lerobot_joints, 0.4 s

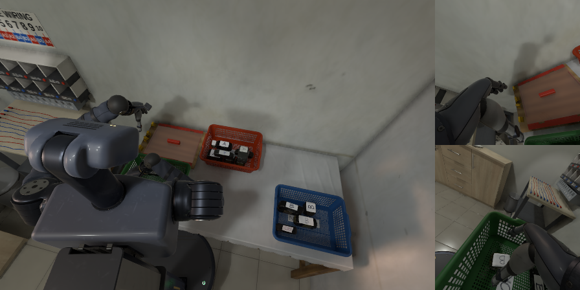R joints 19 5 -55 106 40 -78 -7, 301 136 823, -25 7 -97, 27 96 0, 96, tips 15 -10 124, 23 102 126, 6 103 125, -10 41 66, -21 39 59. L joints 67 30 -58 113 42 -102 63, 542 94 1048, 0 0 -100, -100 0 0, 96, tips 15 12 123, 21 -106 124, 4 -106 125, -13 -107 122, -28 -104 102. Torso joints 720. Base. Camera -150 -250 1780, 60 -2 -80, -1 -100 2
{"right_j1.pos": 18.5, "right_j2.pos": 4.9, "right_j3.pos": -55.4, "right_j4.pos": 105.9, "right_j5.pos": 39.8, "right_j6.pos": -77.7, "right_j7.pos": -6.8, "right_grip.pos": 100, "right_thumb_x.pos": 14.6, "right_thumb_y.pos": -9.7, "right_thumb_z.pos": 123.7, "right_index_x.pos": 23.2, "right_index_y.pos": 101.7, "right_index_z.pos": 125.6, "right_middle_x.pos": 6.4, "right_middle_y.pos": 103.4, "right_middle_z.pos": 125.2, "right_ring_x.pos": -9.8, "right_ring_y.pos": 40.7, "right_ring_z.pos": 66.3, "right_little_x.pos": -21.0, "right_little_y.pos": 39.4, "right_little_z.pos": 59.4, "left_j1.pos": 66.6, "left_j2.pos": 29.9, "left_j3.pos": -57.8, "left_j4.pos": 113.3, "left_j5.pos": 41.6, "left_j6.pos": -101.7, "left_j7.pos": 62.7, "left_grip.pos": 100, "left_thumb_x.pos": 15.0, "left_thumb_y.pos": 12.0, "left_thumb_z.pos": 123.1, "left_index_x.pos": 21.1, "left_index_y.pos": -105.6, "left_index_z.pos": 124.2, "left_middle_x.pos": 4.0, "left_middle_y.pos": -106.2, "left_middle_z.pos": 125.3, "left_ring_x.pos": -12.6, "left_ring_y.pos": -106.9, "left_ring_z.pos": 121.5, "left_little_x.pos": -28.1, "left_little_y.pos": -104.4, "left_little_z.pos": 102.2, "t1.pos": 720.0, "forward.pos": 0.0, "left.pos": 0.0, "turn_left.pos": 0.0}

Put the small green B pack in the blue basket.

{"right_j1.pos": 19.7, "right_j2.pos": 5.4, "right_j3.pos": -55.6, "right_j4.pos": 104.3, "right_j5.pos": 43.0, "right_j6.pos": -77.7, "right_j7.pos": -10.5, "right_grip.pos": 90, "right_thumb_x.pos": 14.6, "right_thumb_y.pos": -3.7, "right_thumb_z.pos": 124.7, "right_index_x.pos": 23.2, "right_index_y.pos": 99.7, "right_index_z.pos": 125.6, "right_middle_x.pos": 6.4, "right_middle_y.pos": 97.3, "right_middle_z.pos": 125.1, "right_ring_x.pos": -9.8, "right_ring_y.pos": 40.7, "right_ring_z.pos": 66.3, "right_little_x.pos": -20.8, "right_little_y.pos": 39.5, "right_little_z.pos": 59.5, "left_j1.pos": 66.6, "left_j2.pos": 29.9, "left_j3.pos": -57.8, "left_j4.pos": 113.2, "left_j5.pos": 41.6, "left_j6.pos": -101.6, "left_j7.pos": 62.7, "left_grip.pos": 100, "left_thumb_x.pos": 15.0, "left_thumb_y.pos": 12.0, "left_thumb_z.pos": 123.1, "left_index_x.pos": 21.1, "left_index_y.pos": -105.6, "left_index_z.pos": 124.2, "left_middle_x.pos": 4.0, "left_middle_y.pos": -106.2, "left_middle_z.pos": 125.3, "left_ring_x.pos": -12.6, "left_ring_y.pos": -106.9, "left_ring_z.pos": 121.5, "left_little_x.pos": -28.2, "left_little_y.pos": -104.4, "left_little_z.pos": 102.2, "t1.pos": 720.0, "forward.pos": 0.2, "left.pos": -0.1, "turn_left.pos": 0.0}
